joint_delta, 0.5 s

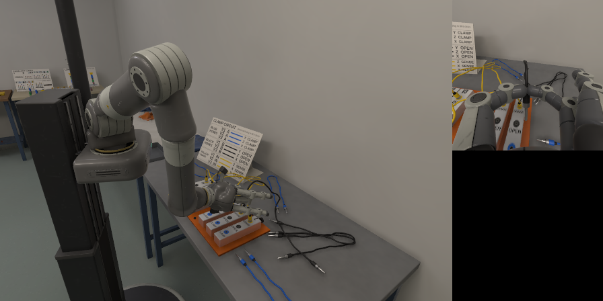R joints 59 58 16 138 -49 -76 91, 511 -62 1087, 84 46 -29, 49 -87 3, 0, tips 0 -13 159, 30 95 176, 0 8 161, -30 106 172. Torso joints 990. Base. Camera 286 -844 1619, 17 90 -41, 98 -17 3

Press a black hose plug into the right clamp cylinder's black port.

R565742480396451354459501t500516489m500473480 T502 B500500500
